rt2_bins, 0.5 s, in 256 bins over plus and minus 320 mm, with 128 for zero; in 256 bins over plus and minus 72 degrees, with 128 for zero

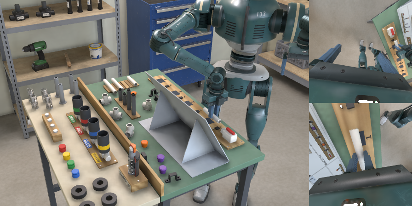R 361 -80 70, -1 -1 -100, -72 70 0, 20. L 383 242 344, 0 0 -100, 0 -100 0, 110. Base. Camera 1798 52 997, -82 -24 -52, -29 96 1

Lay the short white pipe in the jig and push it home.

0 130 132 122 128 128 128 255 128 128 128 128 128 128 0 128 128 128
